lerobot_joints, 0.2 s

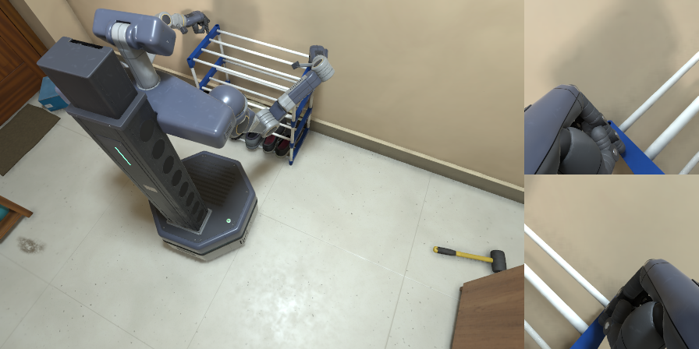R joints 15 43 23 80 36 -81 -46, 631 -337 619, 40 21 -89, 86 25 45, 0, tips 21 44 81, 19 40 121, 6 43 75, -10 40 66, -23 38 60. L joints 35 54 -40 68 65 -54 -28, 694 205 618, 35 -28 -89, -79 42 -44, 0, tips 21 -43 81, 19 -37 120, 6 -44 74, -10 -40 66, -22 -39 60. Torso joints 203. Base. Camera -450 -564 1586, 43 21 -88, 35 -93 -5
{"right_j1.pos": 15.2, "right_j2.pos": 42.7, "right_j3.pos": 22.7, "right_j4.pos": 79.6, "right_j5.pos": 36.0, "right_j6.pos": -80.6, "right_j7.pos": -46.2, "right_grip.pos": 0, "right_thumb_x.pos": 21.4, "right_thumb_y.pos": 43.6, "right_thumb_z.pos": 80.7, "right_index_x.pos": 18.6, "right_index_y.pos": 40.3, "right_index_z.pos": 121.5, "right_middle_x.pos": 6.0, "right_middle_y.pos": 43.2, "right_middle_z.pos": 74.6, "right_ring_x.pos": -10.0, "right_ring_y.pos": 40.3, "right_ring_z.pos": 66.1, "right_little_x.pos": -22.6, "right_little_y.pos": 38.4, "right_little_z.pos": 60.1, "left_j1.pos": 35.1, "left_j2.pos": 53.7, "left_j3.pos": -39.9, "left_j4.pos": 67.6, "left_j5.pos": 64.9, "left_j6.pos": -53.9, "left_j7.pos": -28.1, "left_grip.pos": 0, "left_thumb_x.pos": 20.6, "left_thumb_y.pos": -43.3, "left_thumb_z.pos": 80.6, "left_index_x.pos": 19.1, "left_index_y.pos": -37.5, "left_index_z.pos": 120.1, "left_middle_x.pos": 6.3, "left_middle_y.pos": -43.8, "left_middle_z.pos": 74.4, "left_ring_x.pos": -9.8, "left_ring_y.pos": -40.5, "left_ring_z.pos": 66.3, "left_little_x.pos": -22.4, "left_little_y.pos": -39.0, "left_little_z.pos": 59.8, "t1.pos": 203.2, "forward.pos": 0.0, "left.pos": 0.0, "turn_left.pos": 0.0}

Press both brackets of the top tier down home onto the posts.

{"right_j1.pos": 15.6, "right_j2.pos": 36.9, "right_j3.pos": 24.1, "right_j4.pos": 89.7, "right_j5.pos": 38.3, "right_j6.pos": -86.0, "right_j7.pos": -44.7, "right_grip.pos": 0, "right_thumb_x.pos": 22.2, "right_thumb_y.pos": 44.3, "right_thumb_z.pos": 81.0, "right_index_x.pos": 17.5, "right_index_y.pos": 45.1, "right_index_z.pos": 123.6, "right_middle_x.pos": 6.0, "right_middle_y.pos": 43.2, "right_middle_z.pos": 74.6, "right_ring_x.pos": -10.1, "right_ring_y.pos": 40.2, "right_ring_z.pos": 66.0, "right_little_x.pos": -22.5, "right_little_y.pos": 38.3, "right_little_z.pos": 60.6, "left_j1.pos": 40.6, "left_j2.pos": 48.2, "left_j3.pos": -41.3, "left_j4.pos": 78.3, "left_j5.pos": 62.4, "left_j6.pos": -57.6, "left_j7.pos": -25.1, "left_grip.pos": 0, "left_thumb_x.pos": 20.6, "left_thumb_y.pos": -44.2, "left_thumb_z.pos": 80.7, "left_index_x.pos": 18.4, "left_index_y.pos": -43.2, "left_index_z.pos": 122.4, "left_middle_x.pos": 6.6, "left_middle_y.pos": -43.3, "left_middle_z.pos": 74.0, "left_ring_x.pos": -9.7, "left_ring_y.pos": -40.4, "left_ring_z.pos": 66.6, "left_little_x.pos": -22.4, "left_little_y.pos": -38.1, "left_little_z.pos": 60.5, "t1.pos": 203.3, "forward.pos": 0.1, "left.pos": 0.0, "turn_left.pos": 0.0}
